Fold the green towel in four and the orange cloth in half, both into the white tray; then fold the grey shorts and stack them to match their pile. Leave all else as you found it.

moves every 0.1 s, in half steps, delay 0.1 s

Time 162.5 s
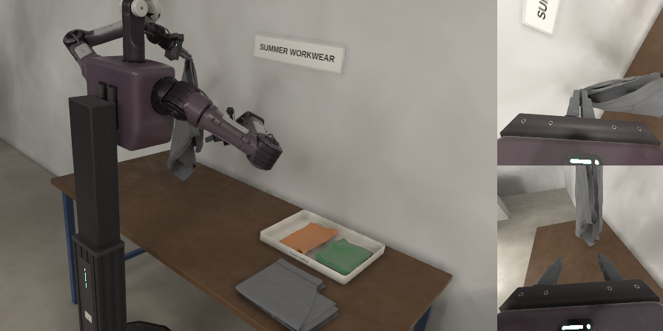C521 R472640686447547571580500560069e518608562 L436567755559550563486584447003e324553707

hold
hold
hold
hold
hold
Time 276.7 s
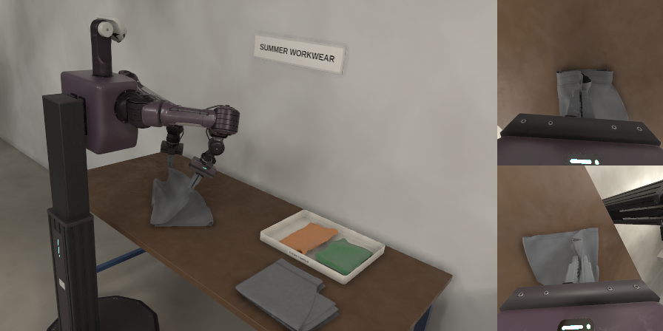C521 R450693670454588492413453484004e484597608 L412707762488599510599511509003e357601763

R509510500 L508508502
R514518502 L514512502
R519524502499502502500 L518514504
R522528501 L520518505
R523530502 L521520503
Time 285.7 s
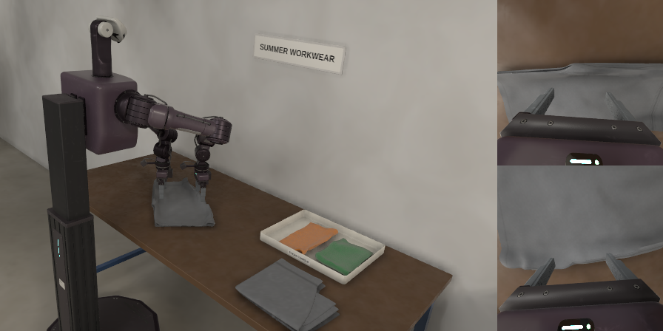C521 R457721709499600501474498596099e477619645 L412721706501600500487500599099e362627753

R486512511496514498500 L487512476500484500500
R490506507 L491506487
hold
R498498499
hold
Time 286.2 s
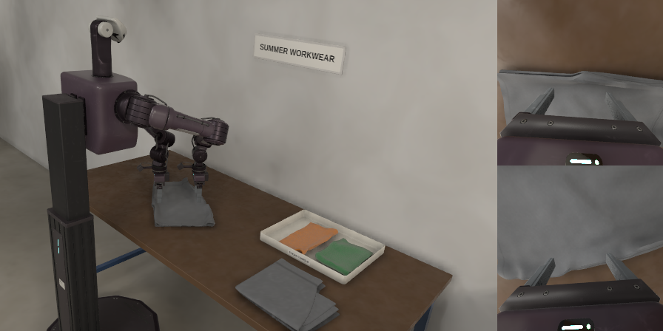C521 R455723711500600500480500598099e475621648 L410723702501600500481500598099e362630752

hold
hold
L500500500
R499498497 L502500501
hold
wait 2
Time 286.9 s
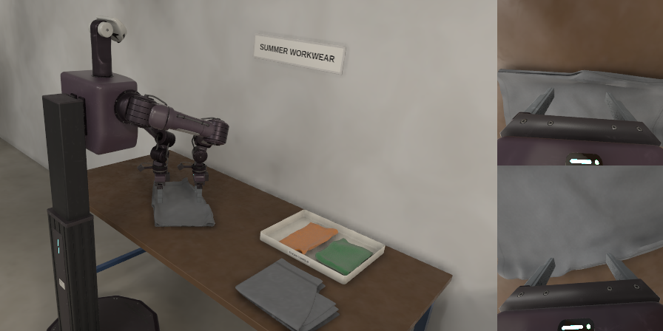C521 R455723711500600500480500598099e475621648 L411723703500600500481500598099e362630752

R496518498 L503518499
R496538500e487514514 L506536501
R496546500e484520515 L508544502500498500500
R496540500e486520511 L508540502500498500500
R496524498e490514507 L504524500
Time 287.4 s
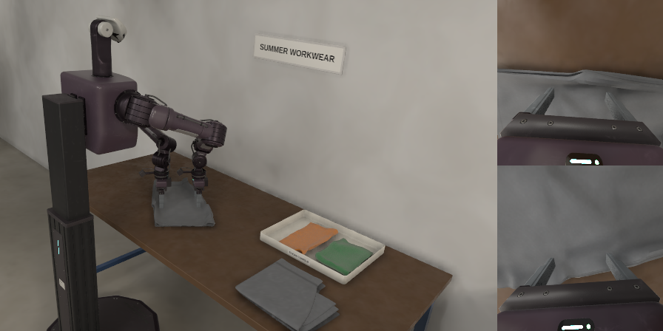C521 R455732711500600500480500598099e472624650 L413732703500600500480500598099e363633749

Re497504503
hold
hold
R498500499500502500500
R498502499 L498502499
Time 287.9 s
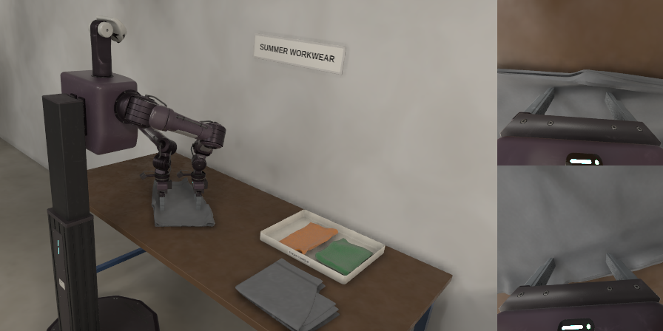C521 R455733711500600500480500598099e472625650 L413733703500600500480500598099e364634749

R498502499 L498504499
R498502499 L498506499
R496504498 L498506499
R498504499 L498506499
R498506499 L498506499
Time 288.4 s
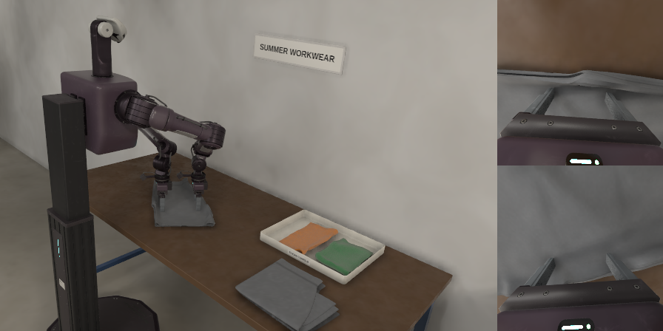C521 R455734711500600500481500598099e471626650 L413735703500600500480500598099e363634748

hold
R498506499
R498506499
R499504497500500500490 L498504499500500500490
R499504497500500500490 L498504499500500500490
R498504499500500500490 L498504499500500500490
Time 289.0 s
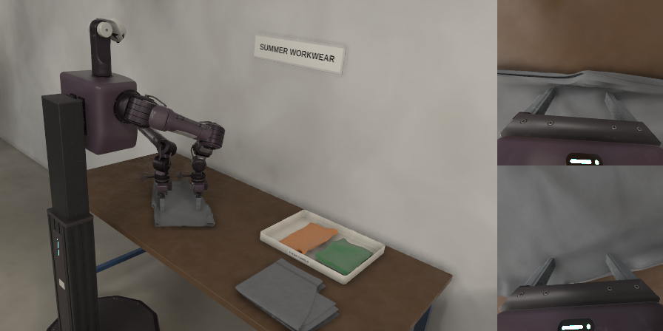C521 R455734711500600500480500598099e471626650 L413735703500600500480500598099e364634748

hold
hold
R497506497
R497506497500500500492 L498504499499500502493
R497504497
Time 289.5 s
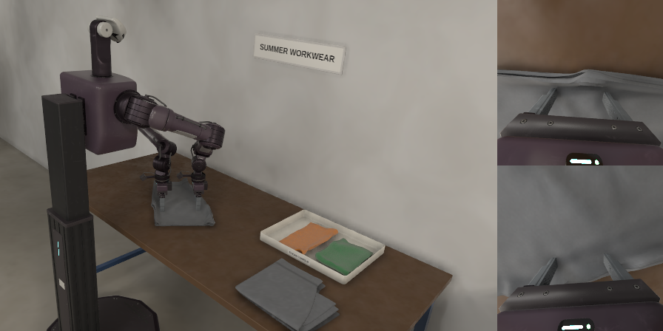C521 R454735711500600500480500598089e471626650 L413735703500600500480500598089e364634748

L498504499500500500500
hold
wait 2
R499506497
hold
hold
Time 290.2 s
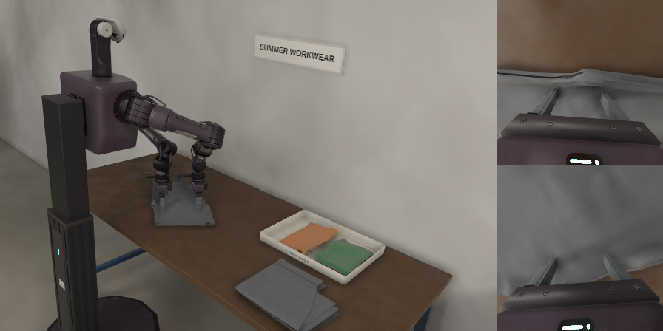C521 R455735711500600500480500598088e471626650 L414735703500600500480500598082e364635748

L497506501
R497504497500500500490 L497506501500500500490
R497504497500500500490 L496504500500500500490
R499506497 L496504500500500500490
hold
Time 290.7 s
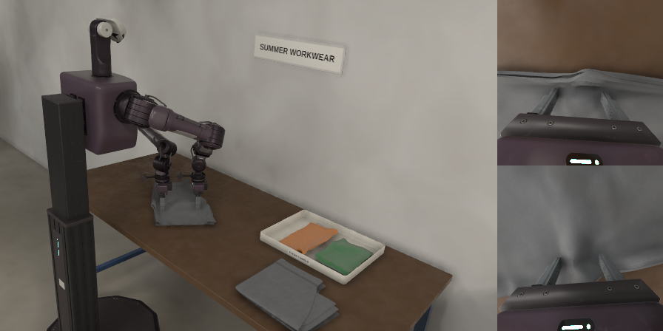C521 R454735711500600500480500598072e471626650 L413735703500600500480500598082e363635748

hold
L498506499
R499506497500500500492 L498506499500500500491
hold
L497504501
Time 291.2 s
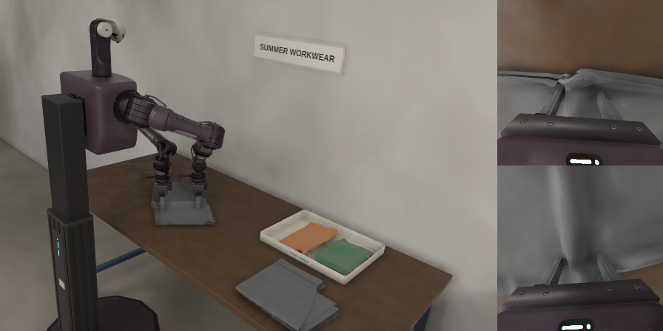C521 R455735711500600500480500598064e471626650 L414735703501600500480500598064e364635748

hold
R497504497500500500490 L497504501499500502492
R497506497500500500490
R499506497
L496506498
R499506497500500500492 L496506498500500500490
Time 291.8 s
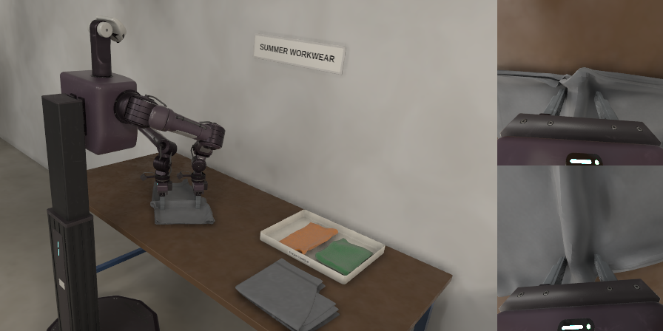C521 R454734711500600500480499598055e471626650 L413735703500600500480500598056e364635748

L496504498500500500490
L497504501
L497506501
R497506497498500499490 L497506501500500500492
hold
R499506497500500500500 L497504501
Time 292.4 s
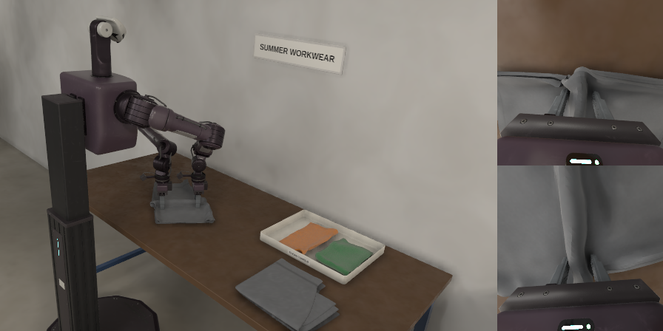C521 R454734711500600500480500598037e471626650 L413735703500600500480500598047e364635748

L497504501500498500504
R498506495500500500493 L496504498500498500490
L496506498500500500490
L497506501500500500490
hold
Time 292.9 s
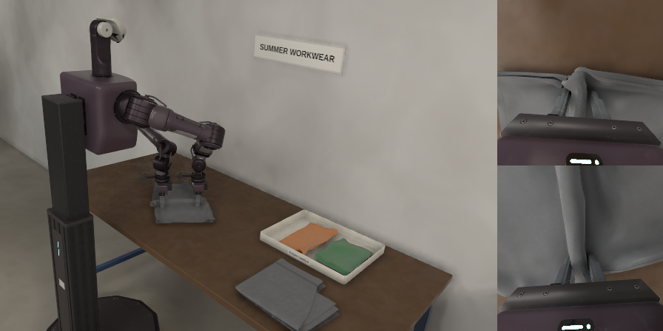C521 R454734711500600501480499598031e471626650 L413735703500600500480500598040e363635748

hold
hold
R499508497500500500490 L496504498500500500490
R499508497500500500490 L496504498500500500490
R498506495498500499490 L497506501499500502490
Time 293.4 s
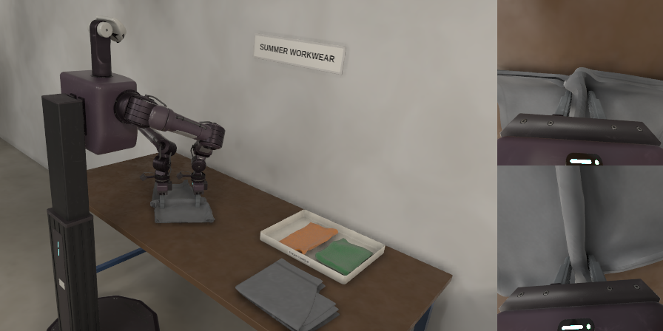C521 R454735711500600501480499598031e471626650 L413735703501600500480500598030e363635748

hold
R499506497
hold
R499506497500500500490 L497506501502500501490
R499506497500500500490 L497506501502500501490
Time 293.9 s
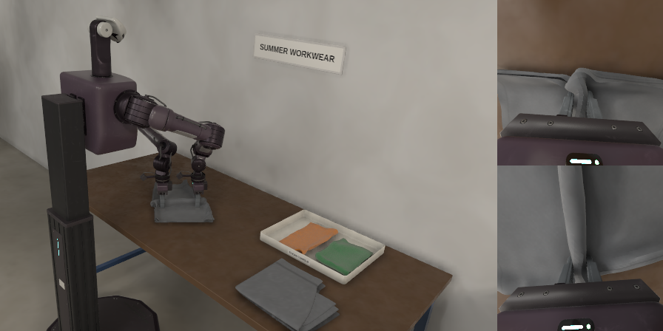C521 R454734711501600500480500598022e471626650 L414735703500600500480500598015e363635748

R499506497499500502490 L496506500
hold
R498506499500500500492 L497506501500500500495
hold
R498506499500502500494 L495506502500500500495
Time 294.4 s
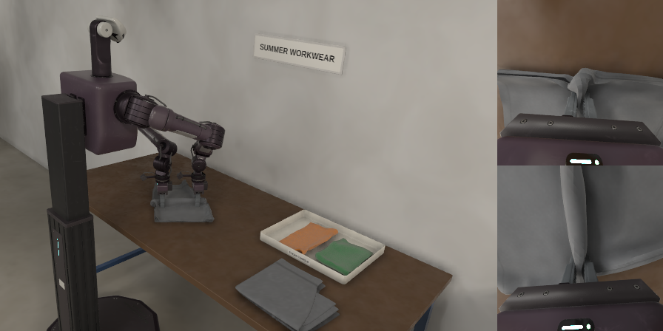C521 R455734711500600500480500598013e471626650 L414735702500600500480500598010e364635748

R498506499500502500494 L495506502500500500495
R499504497
hold
R499506497
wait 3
R499496497 L497494503
R499482497 L497482503
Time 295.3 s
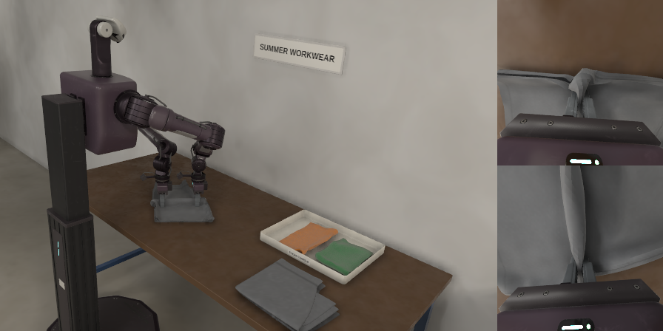C521 R454734711500600500481500598009e471626650 L414735702500600500480500598008e363635748

R498468499 L496468500
R498456499 L496456498
R499448497500498500500 L497448497
R499444497 L497446497e512464512
R498446499 L499446497e520450514
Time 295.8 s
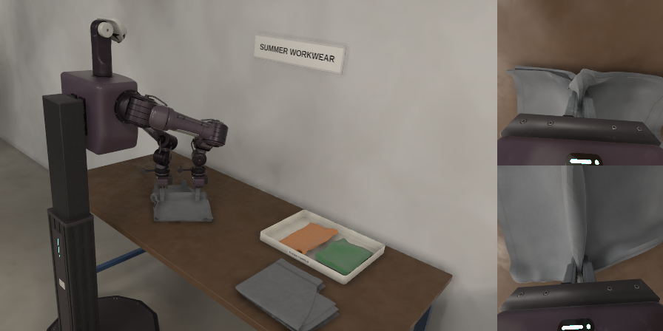C521 R454725711500600500480500598009e474622648 L413725703500600500480500598008e363631751

R500446500 L498446499e521446512
R499448497 L496448498502498501500e516448512
R498452499 L498452499e516450508
R498464499 L496462498e513458506
R498474499 L496472498e506470505
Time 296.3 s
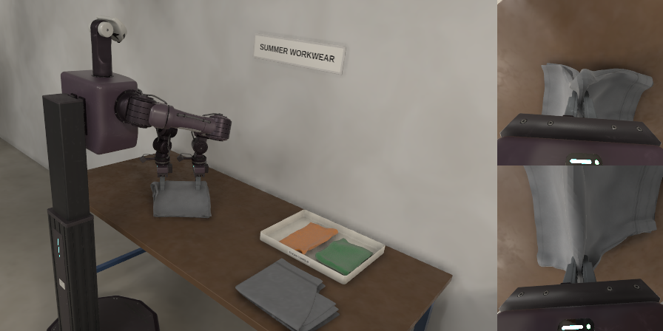C521 R454711711500600500480500598009e477615646 L414711703500600501479499598008e368617754

R498484499 L496486498e503484503
hold
hold
L498498499
hold
hold
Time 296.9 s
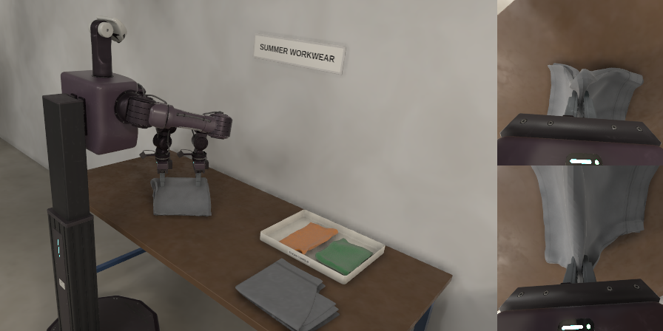C521 R454708711500600500480500598009e478613646 L414708703500600501479499598008e369613754

R498486499503500499500 L498486499e507480499
R498472499e505474498 L498472499502502501500e513458501
R498456499504500500500e509460495 L496456500504502500500e520438496
R498446499506502501500e510464487 L496446500506502501500e520434494
R498438499508504502500e512466479 L497438503508504502500e517426488
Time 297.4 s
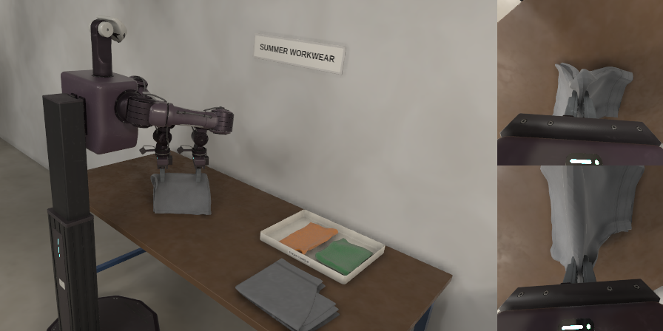C521 R454701711500600503480497598009e479609645 L414700703500600503480497598008e372605754

R498434499511504501500e511454481 L497434503510504502500e518416484
R498432499511504501500e511454476 L498432504510504502500e518412475
R498432499511506501500 L497434505511508501500e510410474
R500434500513510501500 L497436512513512501500e504416471
R500436500514514502500 L496436518516514503500e502420468
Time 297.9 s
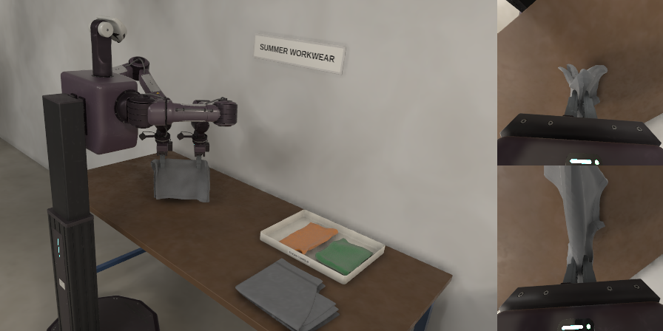C521 R455683711499599513485487598009e482598637 L414683705499599512486487598008e376582749

R500440500517516501500 L497440525517516501500e496430470
R500448500517516501500 L497448530517516501500e490436473
R499460502515518500500 L497460530515518500500e488444473
R498470504513520500500 L497470530513518500500e487458481
R497478503510520498500 L497476530512520499500e485472493
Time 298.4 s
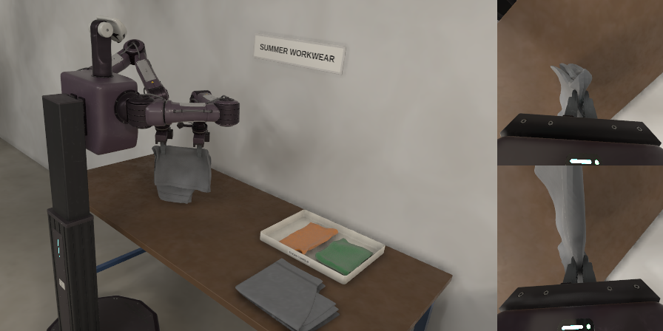C521 R455669711501596528501472596009e484594627 L414669712501596527502473596008e375562741

R497480503510520498500 L501480531510520498500
R497482503510520498500 L500482533510520498500
R496484500510520498500 L501484531510522498500
R496486500508520497500 L501486531510522498500
R496488500508522497500 L501488531510522498500
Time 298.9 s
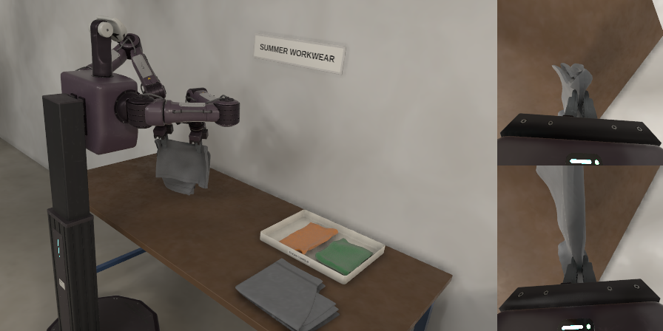C521 R455665712509593536519463591009e485593624 L415664721508593535520464591008e370556740

R495490502510522498500e499484502 L503490532510522498500
R493492501510520498500e498476504 L503492532508520497500
R494494499507520499500e496484518 L502496529508522497500
R492498498505522498500e495482524 L503496528506522496500e477504520
R492498498503522497500e492474532 L504498529506522496500e473510525
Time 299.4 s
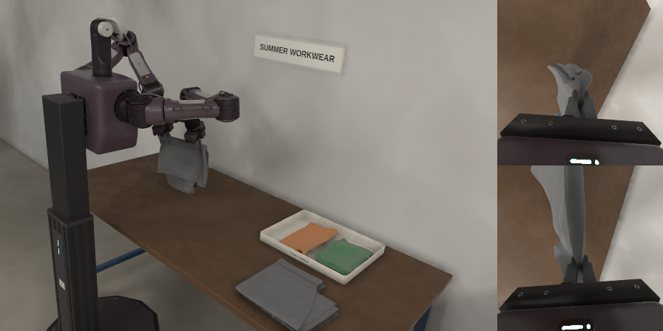C521 R454663712518590540536456582009e484590626 L416663729518590539538457582008e365554743

R489496499504522495500e490468535 L504498529504522495500e469506523
R487496499504522495500e486464540 L503496526504522495500
R487498499503522497500e483464541 L503496526506522496500
R487498499505522498500e482464540 L504496524505522498500
R487498499505520498500e480466539 L505496522503520497500
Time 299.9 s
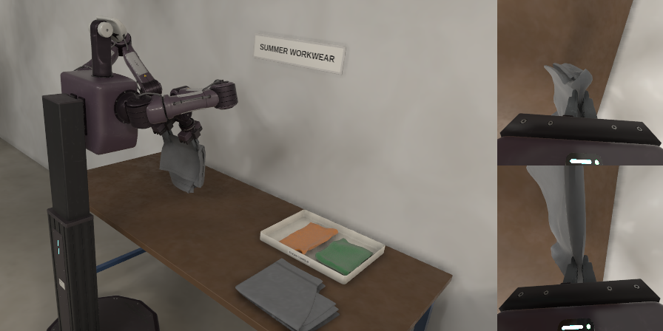C521 R452663712529588539551452571009e481580635 L418663737529588538552452571008e357555748

R490498498503516499500e480472533 L505496518503516497500
R493498497501512498500e484478526 L501498512503512497500
R495498497 L500498504
hold
hold
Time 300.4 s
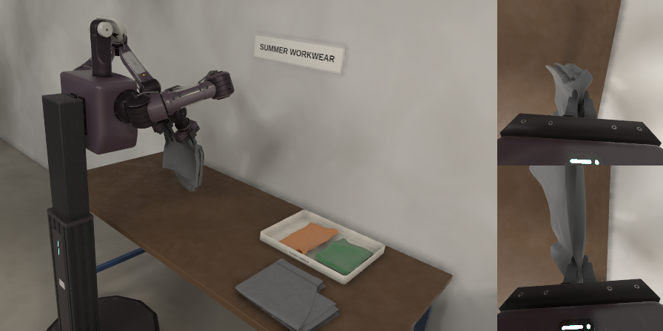C521 R450663712534586537558450564008e477573643 L420663741534587536559450564008e352555751

hold
hold
hold
hold
L497498497
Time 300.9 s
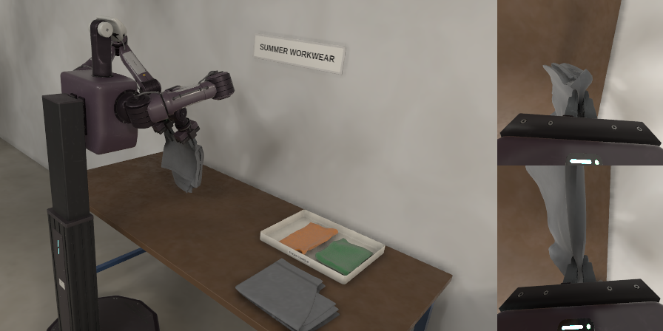C521 R450663712534586537558450564008e477573643 L420663741534587536559450564008e352555751

hold
hold
hold
hold
hold
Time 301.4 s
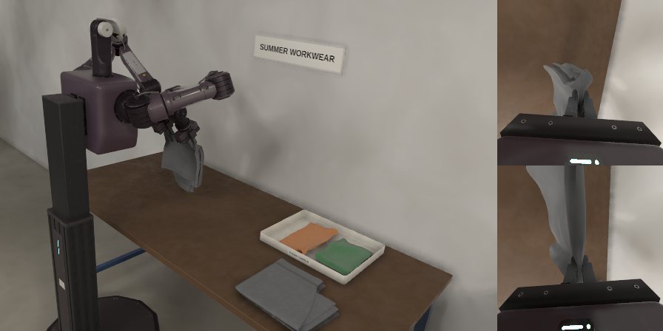C521 R450663712534586537558450564008e477573643 L420663740534587536559450564008e352555751

hold
hold
hold
hold
hold
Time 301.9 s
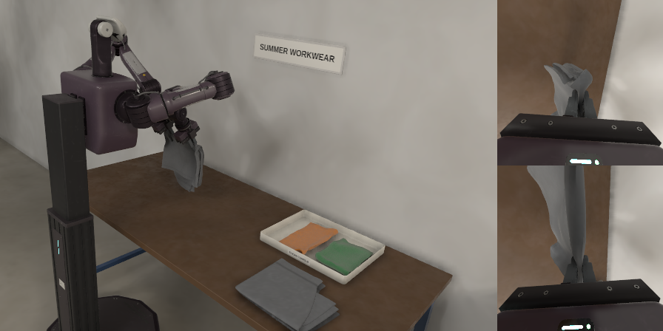C521 R450663712534586537558450564008e477573643 L420663740534587536559450564008e352555751

hold
hold
hold
hold
hold
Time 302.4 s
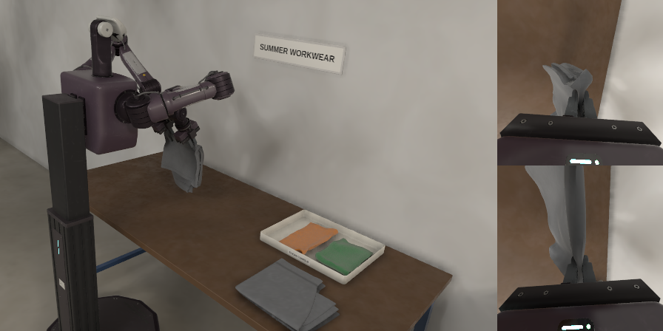C521 R450663712534586537558450564008e477573643 L420663740534587536559450564008e352555751

hold
hold
hold
hold
hold
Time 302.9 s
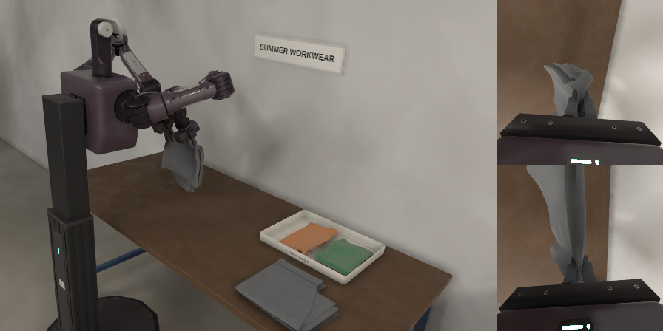C521 R450663712534586537558450564008e477573643 L420663740534587536559450564008e352555751

hold
hold
hold
hold
hold
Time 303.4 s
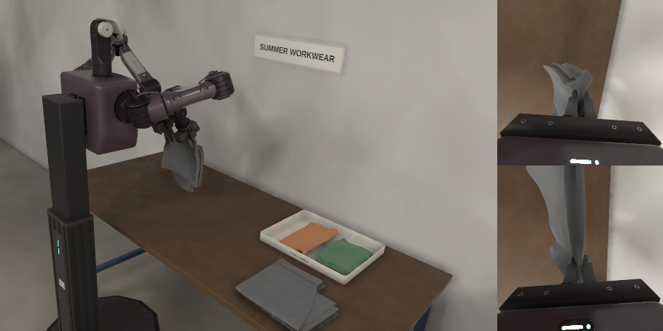C521 R450663712534586537558450564008e477573643 L420663740534587536559450564008e352555751

hold
hold
B500499500
B499495500
B498490500
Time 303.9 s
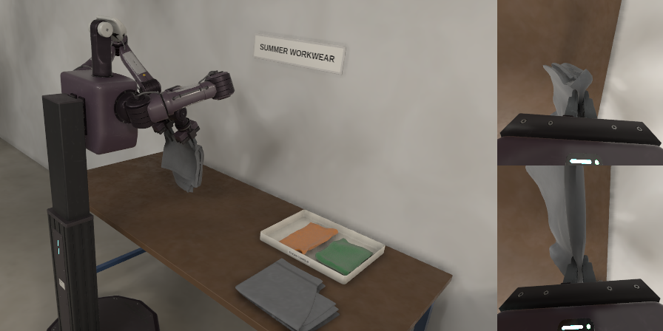C521 R450663712534586537558450564008e477573642 L420663740534587536559450564008e352555750

B497485500
B496481500
B495476500
B494472500
R500498496 B493468500
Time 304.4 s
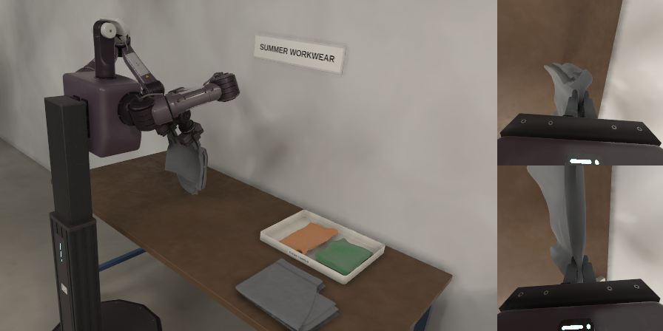C521 R456663704534586537558450564008e482573635 L426663732534587536559450564008e357555744

B492464500
B491460500
B490456499
B489452499
B489450500
